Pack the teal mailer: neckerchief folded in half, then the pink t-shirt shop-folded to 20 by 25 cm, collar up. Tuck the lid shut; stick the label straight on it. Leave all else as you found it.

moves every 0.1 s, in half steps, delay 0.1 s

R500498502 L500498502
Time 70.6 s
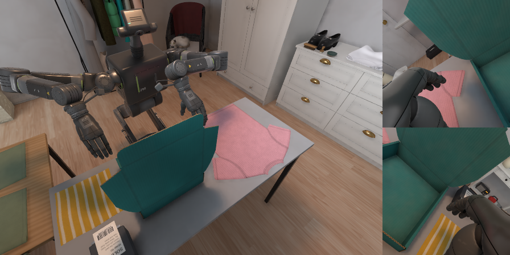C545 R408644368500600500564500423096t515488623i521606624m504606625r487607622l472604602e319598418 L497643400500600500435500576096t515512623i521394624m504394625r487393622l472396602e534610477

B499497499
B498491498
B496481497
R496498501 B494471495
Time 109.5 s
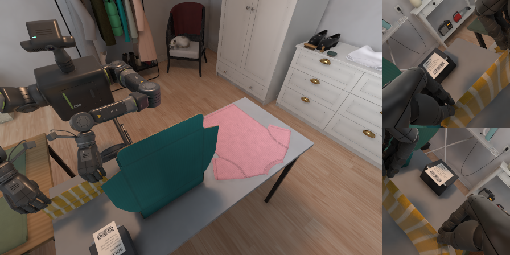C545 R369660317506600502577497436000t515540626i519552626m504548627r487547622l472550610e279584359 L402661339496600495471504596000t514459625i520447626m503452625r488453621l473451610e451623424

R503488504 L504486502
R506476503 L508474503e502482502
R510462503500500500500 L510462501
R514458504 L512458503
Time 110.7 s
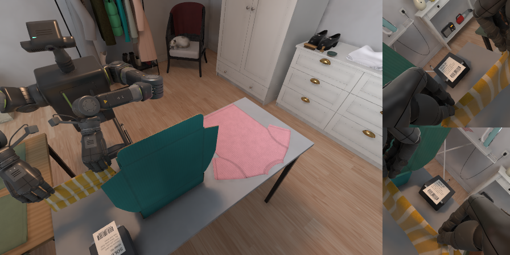C545 R382644320506600502577497436000t515540626i519552626m504548627r487547622l472550610e287582358 L415644341496600495472504596000t514459625i520447626m503452625r488453621l473451610e456616430

R573484529e555516477 L573484529
R580486534e563518478 L580488534
R584490535e569520479 L586490535
R584492535e570536473 L584492535
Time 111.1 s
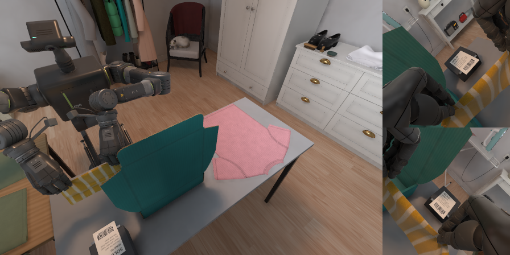C545 R398642326506600502577497436000t515540626i519552626m504548627r487547622l472550610e298585354 L430642347496600495472504596000t514459625i520447626m503452625r488453621l473451610e464617439

R569492529e557560465 L569492529
R550496522e546594455 L550496522
R527498509500502498500e534610456 L538498515e510504513
Re520578472 L537496513e513502524
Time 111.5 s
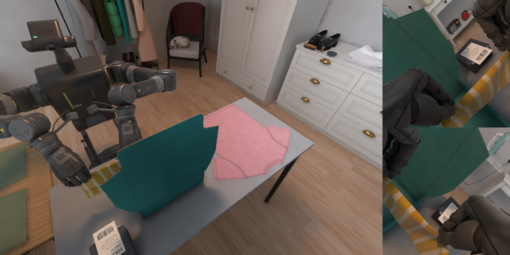C545 R409641330506600502577497436000t515540626i519552626m504548627r487547622l472550610e308601347 L442641352496600495472503596000t514459625i520447626m503452625r488453621l473451610e469617446

L525498511
L513496510
hold
hold
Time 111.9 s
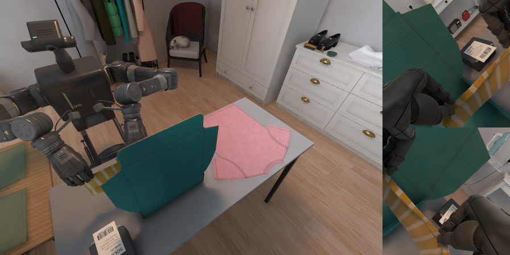C545 R410641331507600502576496435000t515540626i519552626m504548627r487547622l472550610e309605345 L445641353495600495473504596000t515458625i520446627m503452626r488453621l473451610e470617448

L506498503
hold
hold
hold
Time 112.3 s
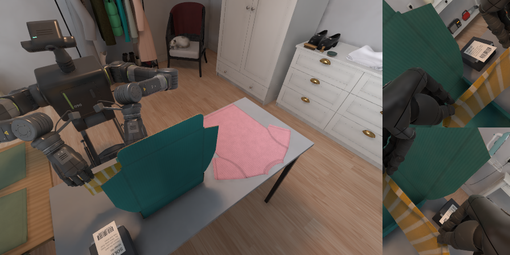C545 R410641331507600502576496435000t515540626i519552626m504548627r487547622l472550610e309605345 L445641353495600495472504596000t515458625i520446627m503452626r488453621l473451610e470617448

L500498502500498498500
L494498499
L490498499
L490498499502498498500
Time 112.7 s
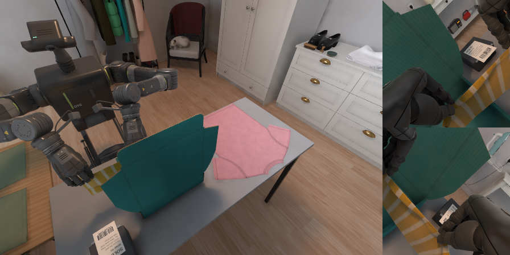C545 R410641330507600502576496435000t515540626i519552626m504548627r487547622l472550610e309605345 L444641352496600495472504596000t515458625i520446627m503452626r488453621l473451610e470617447

L492498501
L496498501
hold
hold
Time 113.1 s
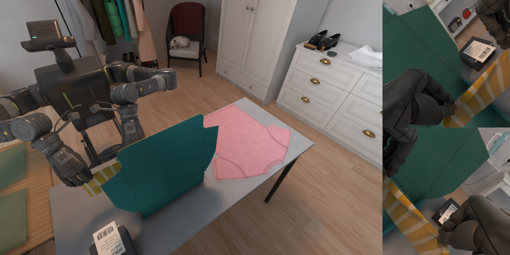C545 R409641330506600502576496435000t515540626i519552626m504548627r487547622l472550610e309605345 L443641352496600496471503596000t515458625i520446627m503452626r488453621l473451610e469617447

hold
hold
hold
hold
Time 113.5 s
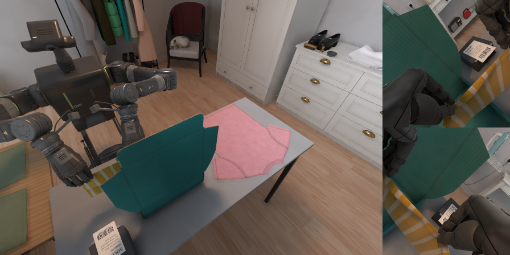C545 R409641330506600502576496435000t515540626i519552626m504548627r487547622l472550610e308605345 L443641352496600496471503596000t515458625i520446627m503452626r488453621l473451610e469617447

hold
B502507500
B505519500
B510535500
R511500507500500502500 B513547500
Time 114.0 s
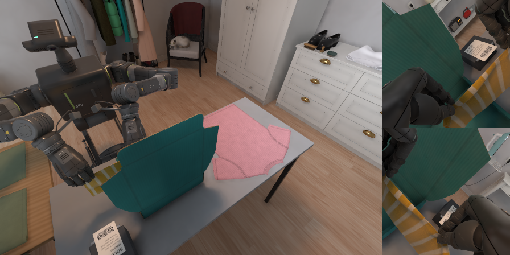C545 R414641332507600502576496435000t515540626i519552626m504548627r487547622l472550610e316605348 L448641354497600496471503596000t515458625i520446627m503452626r488453621l473451610e476617449

B516556500
B516558499
R492496499 B516558499
B514552499
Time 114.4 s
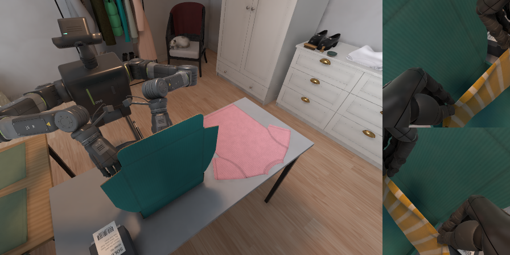C545 R440641340506600502576497435000t515540626i519552626m504548627r487547622l472550610e338605355 L473641362496600496471503596000t515458625i520446627m503452626r488453621l473451610e499617456

B512542500
B508529500
B504514500
hold
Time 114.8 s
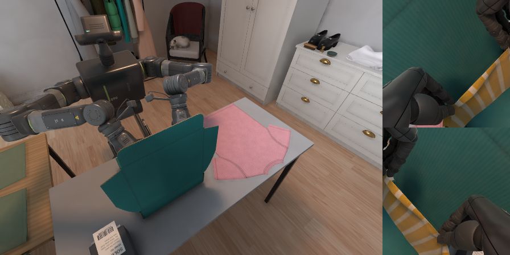C545 R453641345506600502576497435000t515540626i519552626m504548627r487547622l472550610e351605360 L487641366496600496472503596000t515458625i520446627m503452626r488453621l473451610e512617460

hold
hold
hold
hold
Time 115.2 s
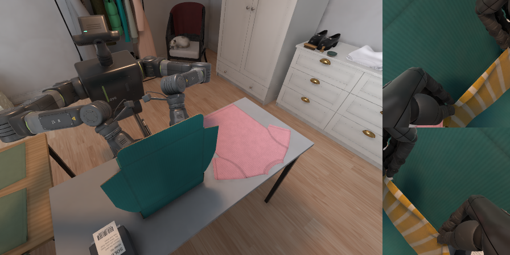C545 R451641344506600502576497435000t515540626i519552626m504548627r487547622l472550610e351605359 L485641366497600496472503596000t515458625i520446627m503452626r488453621l473451610e512617460

hold
hold
hold
hold
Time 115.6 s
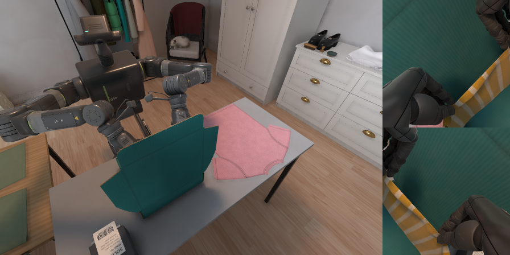C545 R452641344506600502576497435000t515540626i519552626m504548627r487547622l472550610e351605359 L486641366496600496471503596000t515458625i520446627m503452626r488453621l473451610e512617460

hold
L500500502
R498506498 L498506498
R499514494e502498500 L497514494
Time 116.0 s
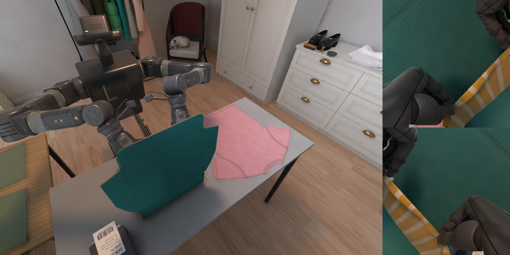C545 R452641344506600502576497435000t515540626i519552626m504548627r487547622l472550610e351605359 L485642366496600496471503596000t515458625i520446627m503452626r488453621l473451610e512617460

R497520490e498494502 L495518489
R498520488e496494501 L496522487
R498524488498498500500e496494501 L496524487
R497530490e500494500 L495530489
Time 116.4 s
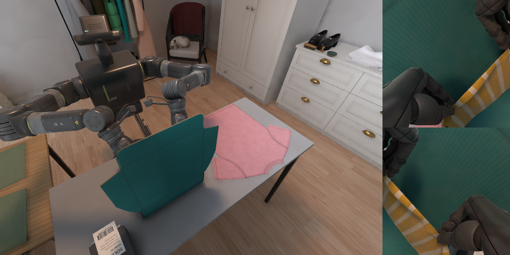C545 R451647341506600502576497435000t515540626i519552626m504548627r487547622l472550610e350604360 L485647363496600496471503596000t515458625i520446627m503452626r488453621l473451610e511620458

R499530490e499490504 L497530490
R501532492e502494502 L497534492498500502500
R503536494 L499538494
R504538497 L501540494
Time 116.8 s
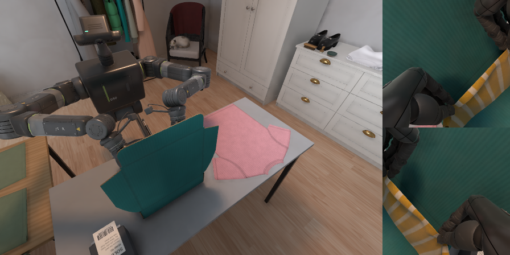C545 R452653339506600502577496436000t515540626i519552626m504548627r487547622l472550610e350603360 L484653361496600495471503596000t515458625i520446627m503452626r488453621l473451610e511623457

R502542496 L501544496
R502540500 L500544498
R495538509 L498540504
R487532521e496500499 L493536509
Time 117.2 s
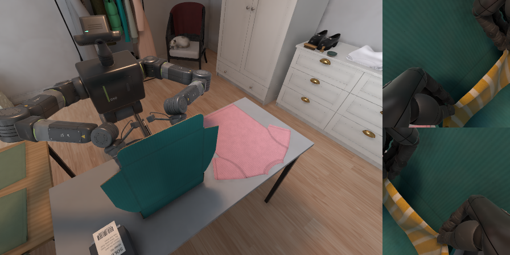C545 R452662339506600502577497436000t515540626i519552626m504548627r487547622l472550610e351606359 L485662360496600495471503596000t515458625i520446627m503452626r488453621l473451610e511628458

R480528532e486498500 L485532522
R475528537e484498500 L478530533
R473528539e484494502 L475528541e511510522
R475530539e487486504 L473530541
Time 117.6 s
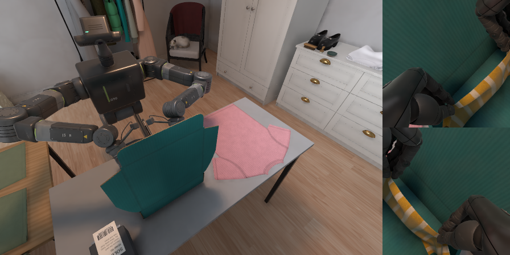C545 R448668345506600501577496436000t515540626i519552626m504548627r487547622l472550610e348605359 L481669365496600495471504596000t515458625i520446627m503452626r488453621l473451610e513631461

R477528537e490490503 L475528537
R477532535 L477532535
R478532531 L480532534
R480530532 L480530532
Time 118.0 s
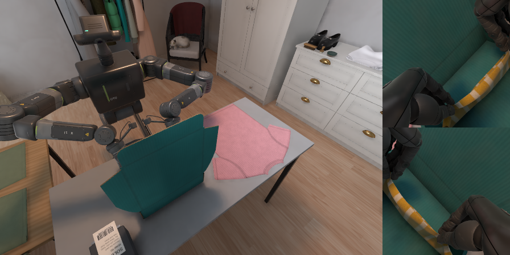C545 R443675352506600502577496436000t515540626i519552626m504548627r487547622l472550610e345604360 L476676372496600495471504596000t515458625i520446627m503452626r488453621l473451610e515634465

R480528532 L480528532
R480530530 L480530532
R480528528 L482528530
R483528526e498508498 L480528528
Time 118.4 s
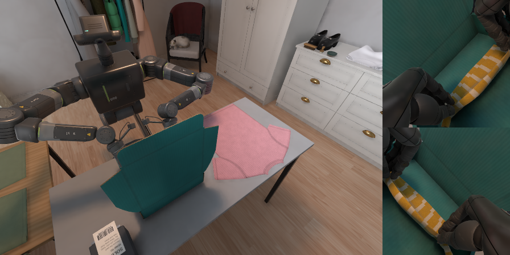C545 R439681358506600501577496436000t515540626i519552626m504548627r487547622l472550610e344607359 L473682378496600495471504596000t515458625i520446627m503452626r488453621l473451610e516638468

R485528524e506496501 L483526526
R487526525 L483524526
R487524523 L485522524
R485524520 L485522522
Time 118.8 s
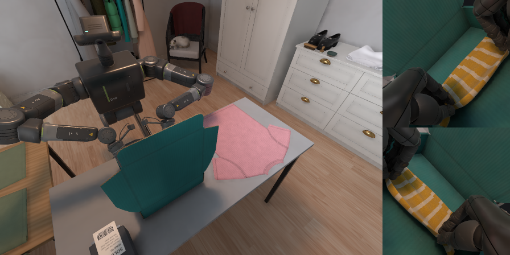C545 R437686363506600501577496436000t515540626i519552626m504548627r487547622l472550610e344608359 L469687383496600495471504596000t515458625i520446627m503452626r488453621l473451610e516641470

R486522518 L487520521
R488520517 L487518521
R490518515 L490514519
R492516513e502500498 L490514515
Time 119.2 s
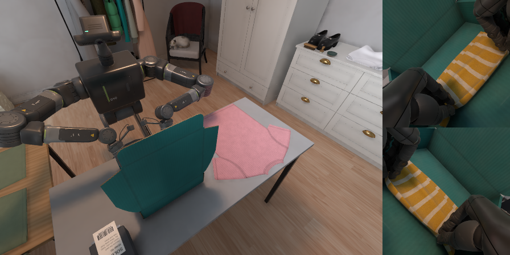C545 R434691365506600502577496436000t515540626i519552626m504548627r487547622l472550610e344611358 L467691387496600495471504596000t515458625i520446627m503452626r488453621l473451610e516644471

R495508509 L493508509
hold
R500498502
hold
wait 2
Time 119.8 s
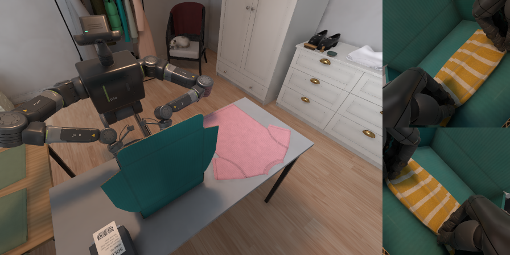C545 R434692367506600502577496436000t515540626i519552626m504548627r487547622l472550610e344610358 L466692388496600495471504596000t515458625i520446627m503452626r488453621l473451610e516644472

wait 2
R498498504
Rt502519493i501490496m500498497r500504500l499504500 L498496504t502485494i500510496m501501498r499496501l499496500
R495496505t501501498i502506501m500510499r500512501l499510501 L497496506t501501498i501495500m500490500r500491500l498488501
R495496505t500488498i502514500m500518499r500516500l499518501 L497496506t500514499i501485500m501483500r499481501l499482500
R497496506t500486498i501518500m500518500r500517500l501517500 L497496506t500518500i500485499m501485500r500484500
